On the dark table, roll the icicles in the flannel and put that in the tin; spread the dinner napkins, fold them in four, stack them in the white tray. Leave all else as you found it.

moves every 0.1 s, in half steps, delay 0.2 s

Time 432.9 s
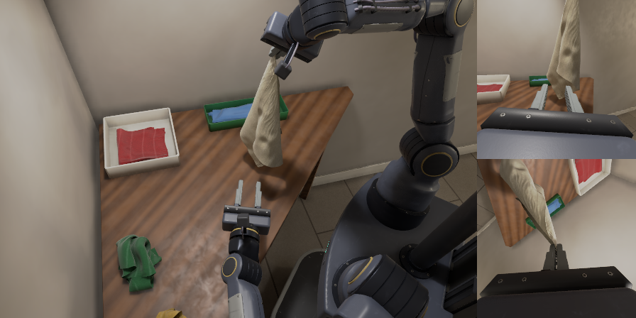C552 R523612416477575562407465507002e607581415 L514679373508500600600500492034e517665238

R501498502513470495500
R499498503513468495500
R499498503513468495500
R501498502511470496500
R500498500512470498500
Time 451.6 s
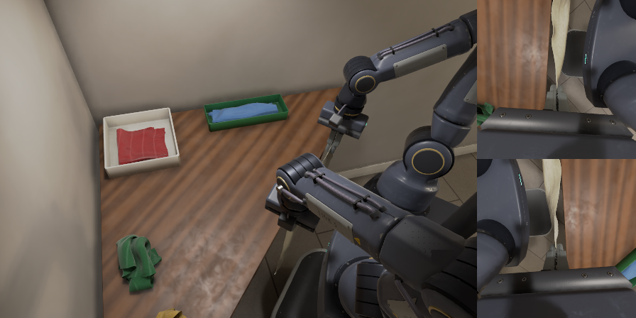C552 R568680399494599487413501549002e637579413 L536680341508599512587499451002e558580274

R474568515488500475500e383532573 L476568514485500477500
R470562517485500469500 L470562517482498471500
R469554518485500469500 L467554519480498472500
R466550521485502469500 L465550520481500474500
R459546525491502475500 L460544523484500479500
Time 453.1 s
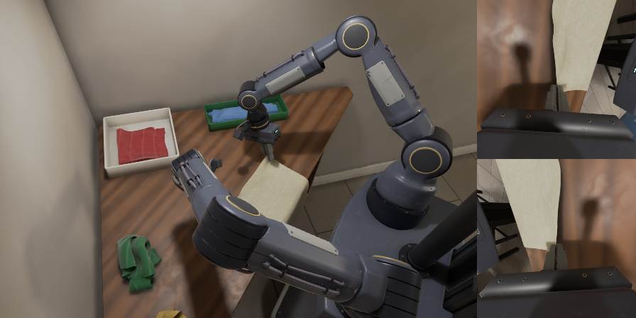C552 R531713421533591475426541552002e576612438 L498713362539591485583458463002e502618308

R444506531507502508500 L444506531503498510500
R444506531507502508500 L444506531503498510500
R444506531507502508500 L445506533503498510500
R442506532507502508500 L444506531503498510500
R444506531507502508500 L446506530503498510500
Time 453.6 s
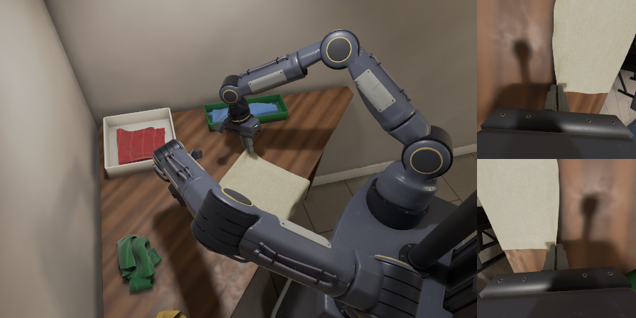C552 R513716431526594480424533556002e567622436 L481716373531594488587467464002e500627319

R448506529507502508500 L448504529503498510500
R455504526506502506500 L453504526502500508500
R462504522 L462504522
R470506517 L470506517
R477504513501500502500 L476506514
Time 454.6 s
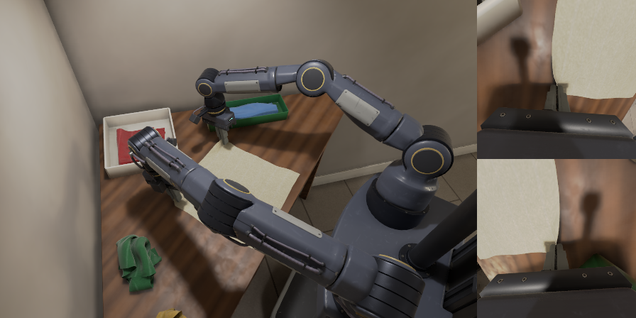C552 R495719441520597484423526559002e556639431 L462718383525596490589473464002e500643333

R509486495500498500500 L510488494501502502500
R517472490498494501500 L519474489501504502500
R524458486499492503500 L526460485502506499500
R531454485497492504500 L531452482503508498500e499456462
R537456479497494506500 L537450479507506501500
R542458476496494509500 L544452475512506500500
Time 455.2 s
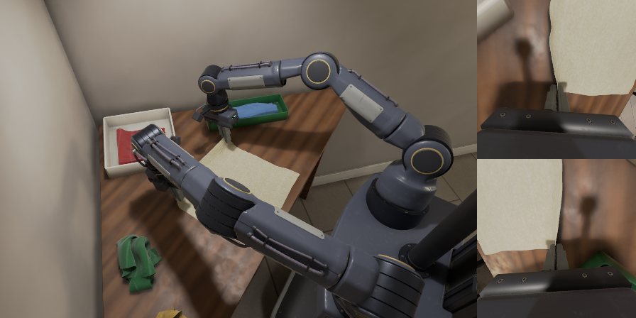C552 R498714439520597485421525556002e559632432 L465714381524597490588474461002e500636329

R550458474493494513500 L551454472514506501500
R553462472493496513500 L555458471515504503500
R554468470498496517500 L555466471516504507500
R551476472505496520500 L552474471514504513500
R545484474513496523500 L549482473512504521500
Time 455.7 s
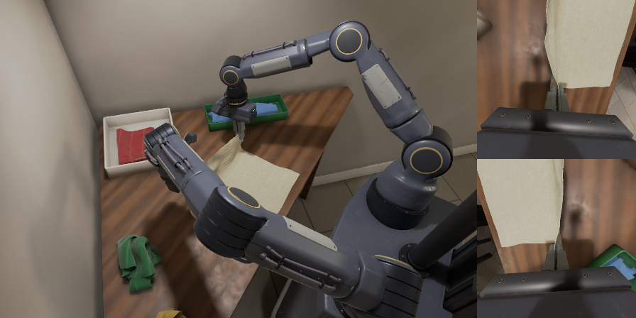C552 R510703433512598481416520550002e574613437 L477701375522597500586480454002e503618311

R542490476518498524500 L545490477512502530500
R543494478520498528500 L545496477513502532500
R543498478520498528500 L544500475513502532500
R542504476521498525500 L542504476510502531500
R540510477518498520500 L540508477509502525500
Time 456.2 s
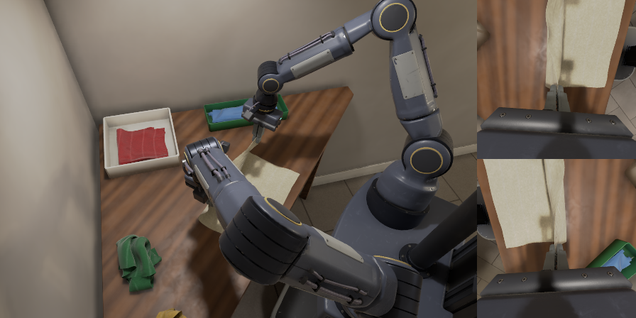C552 R522699426489599494413494548002e592595433 L490697368501599512587505450002e514600297

R542514476511496512500 L544516475504504516500
R544520475505496502500 L546522476498504508500
R545526474503496498500 L546528476496504505500
R542528476504496500500 L542530476497504502500
R538528478506496499500 L540530477497504502500e498502513
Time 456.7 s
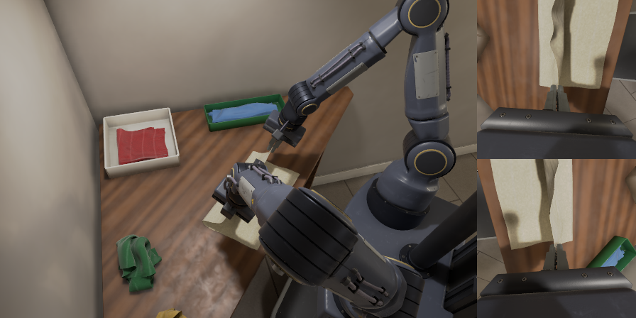C552 R533702420475597507414475544002e600587424 L502701361482597518582525449002e525591295

R535528480505496497500 L537530479497504502500
R529524486503496498500 L528528484497504502500
R524522489502496499500 L523524487498504501500
R519520489 L520522491
R517520490500498500500e478504485 L517522490499502503500
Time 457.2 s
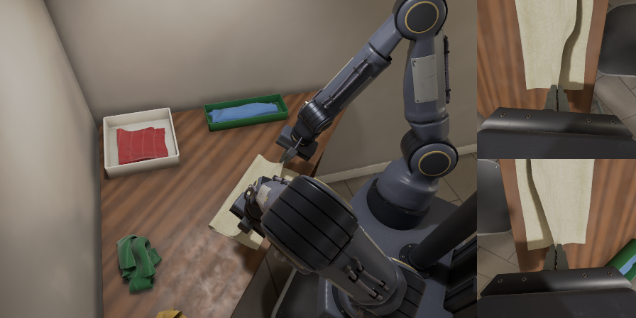C552 R543710415476597510412474539002e596586418 L511709356480597516579525445002e525590299

R517522490500496500500e474504478 L517524490499504503500
R516522491503496501500e470504467 L518522492
R514520492e469504465 L517522490498504501500
R516518491500498500500e472504470 L514518492
R510510494500498500500e484502484 L509510495
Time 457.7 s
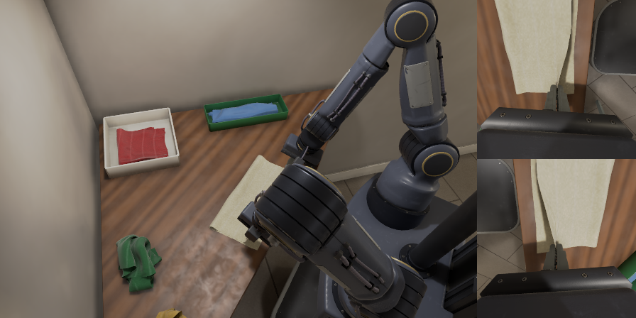C552 R548717412476596510410474536002e587586410 L517717353480597516577526442002e523593305

hold
hold
hold
hold
hold
R500498500
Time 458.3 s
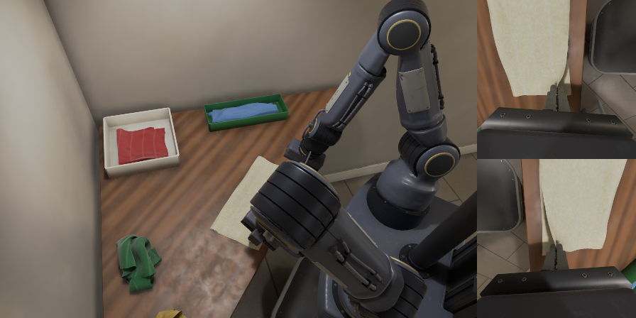C552 R549719411476597510410474535002e585587408 L518718352479597516577526441002e522593306

hold
R500500500
hold
hold
hold
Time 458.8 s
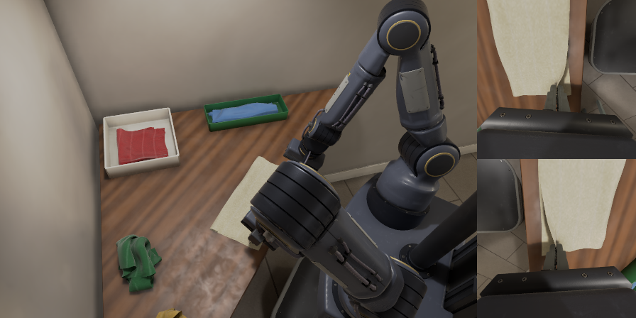C552 R549719411476597510410474535002e585587408 L518718352479597516577526441002e523593306

R502498499500500500515 L503504498499500498515
hold
L501502497
L501502497500500500500
hold
hold
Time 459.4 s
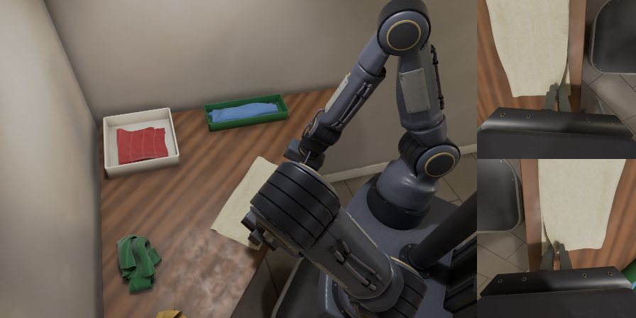C552 R549719411476597510410474535017e585587407 L518718352480597516577525441012e522593306

hold
hold
R504500500
R512500498 L509500495
R519498494e509498511 L516500488
R525498491e512498514 L519498485
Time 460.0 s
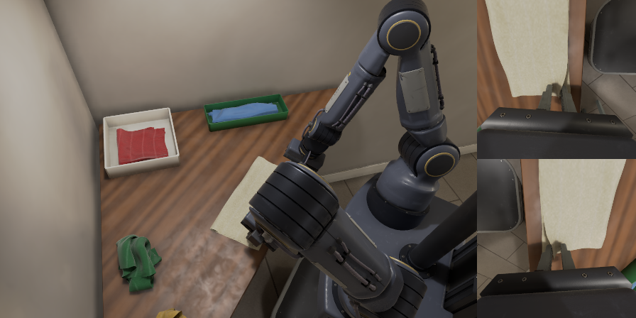C552 R550719411476597510410474535017e585587408 L518719352480597516577526441017e522593306

R528498489 L520498482
R528498489 L520498482
R527496491 L519496485
R522482494 L514484488
R514468497 L510470490
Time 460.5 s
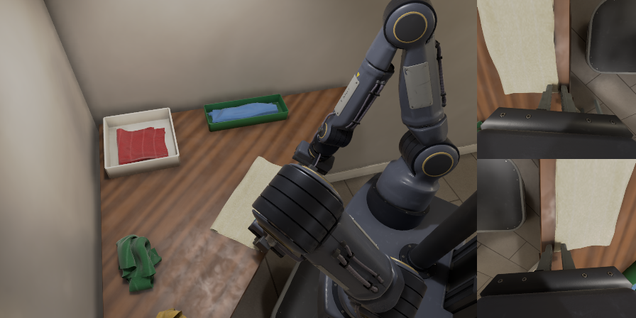C552 R556718409476597510410474535017e589586412 L523718348480597516577526441017e523593304

R507466496e537474463 L508466493
R503470498e539484496 L505470497
R502482499e526492510 L503482501
hold
hold
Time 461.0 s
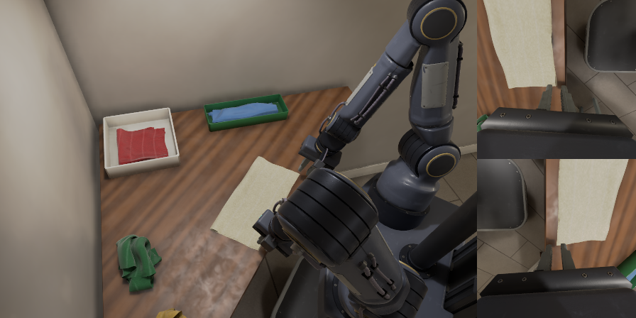C552 R559711408476596510410474535017e598581408 L525711346480597516577526441017e530587299

hold
R491498505498502497540 L492498507499498494540
R478496510492506491540 L483496519498494488540
R463496516487510485540 L471494535495490480540
R453496518482512480540 L464494543494488473540
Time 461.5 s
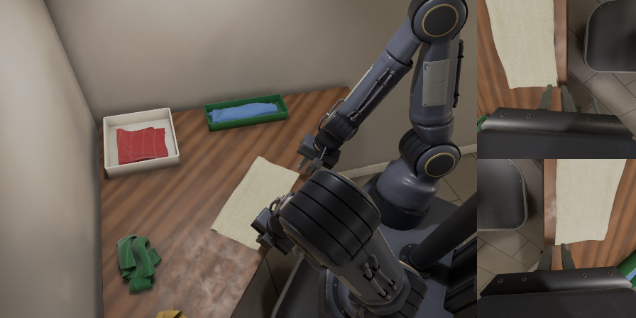C552 R556710409479598508410478538018e600582414 L523711348484598514579522443018e530587298

R452498516481514479540 L464494543493488472540
R455500514482512480533 L468498541496488472533
R459510514489506488500 L470510537497492483500
R464522513 L475522533
R476526511 L483526523500500500500
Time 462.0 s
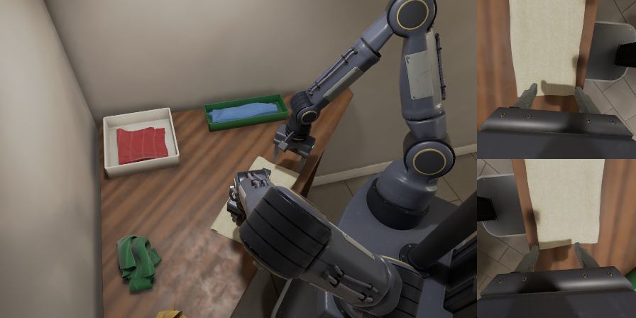C552 R543711414497600494413500549080e594592428 L513711360505599509587500451080e517598299

R488526507 L491524512
R495522503 L496522505
R500520500 L498520501
R502520499 L502520499
R502518499 L502516499
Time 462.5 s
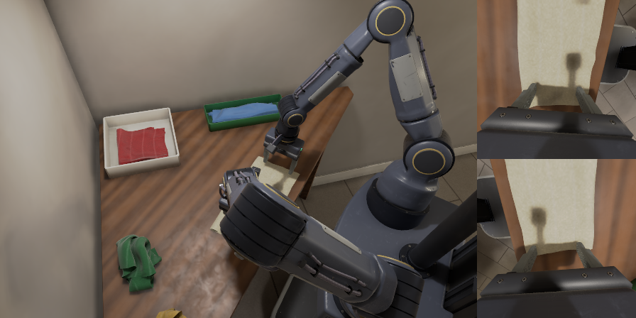C552 R539717416497600494413500549080e588596430 L510717363506599509587499451080e513602304

R502510499 L502510499
hold
hold
hold
R489502504500496500500 L503502501500494500500
R476502511500488500500 L503502501500488500500
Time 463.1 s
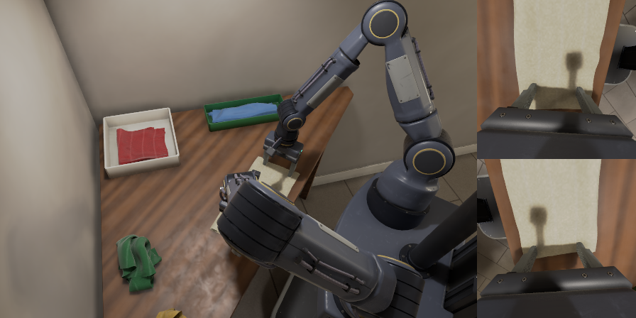C552 R540720416497600494413500549080e585598430 L510720363505599509587500451080e512604306

R468502516500482500500 L503502501499482498500
R462502522500478500500 L504502503499478498500
R459502521501478502500 L504502503500476500500
R459502521501478502500 L505502502500476500500
R458502519500476500500 L506502503500476500500
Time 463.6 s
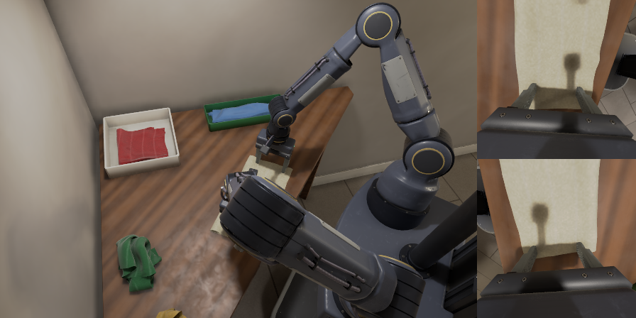C552 R533720419498600494407500538080e583601433 L511720364504599509592500462080e513603307

R457502517498474501500 L507502505499476498500
R456502516498474501500 L507502505499474498500
R455502514500476500500 L509502504500474500500
R456502511501476502500 L511502503500474500500
R458502510501476502500 L512502505500476500500
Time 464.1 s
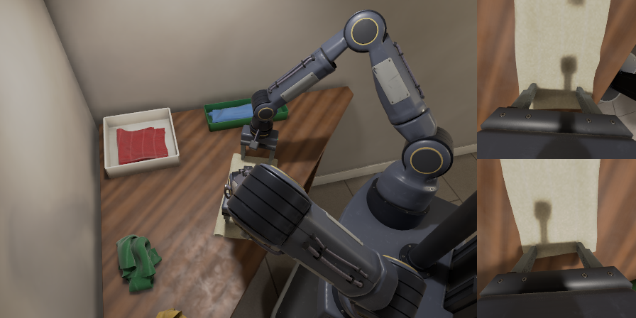C552 R521720424499600493401500516080e579609437 L511720366502599510599500484080e515601311

R458502507500474500500 L511502508502476499500
R459502505500474500500 L513502507502474499500
R461502504501474502500 L515502506500474500500
R465502499500476500500 L516502507499474498500
R464502497500476500500 L517502506499474498500
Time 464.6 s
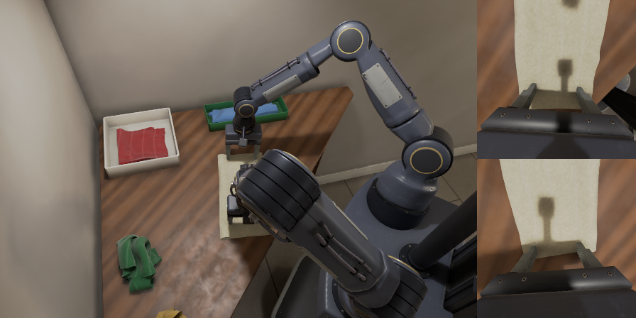C552 R509720426501600493400500492080e572616438 L514720367499599511600500507080e519598316

R465502495498474501500 L517502506500474500500
R468502493498474501500 L520502507500474500500
R467502491500474500500 L521502509500474500500
R469502490501474502500 L521502509500474500500
R473502488501474502500 L519502510500474500500
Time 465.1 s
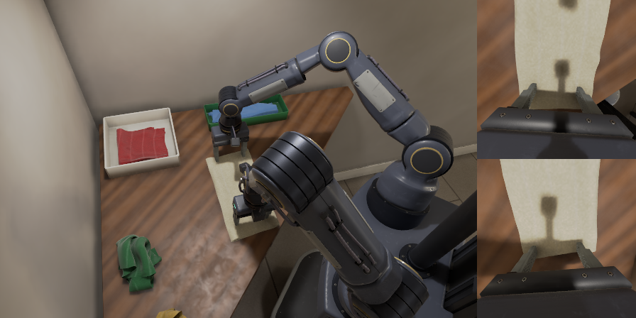C552 R499720426502600493405500470080e566623436 L518720370497599510595500530080e524596322

R474502487500474500500 L519502510500476500500
R473502485500474500500 L522502511500476500500e514500522
R477502483500476500500 L522502511500474500500e517500522
R479502480498476501500 L522502511500474500500e522498527
R481502479498474501500 L522502511500474500500e525496527
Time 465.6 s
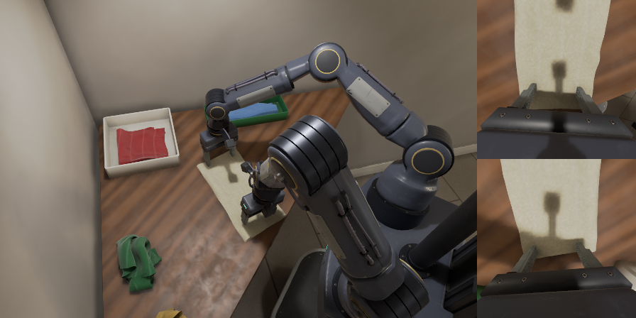C552 R491720423504600494416500446080e560630432 L523720373494599509584500554080e531594329

R481502479500474500500 L522502511500474500500
R484502475500474500500 L525502511500474500500
R487502473500474500500 L525502511500476500500
R491502473500474500500 L527502512500476500500
R494502473498476501500 L526502510500474500500
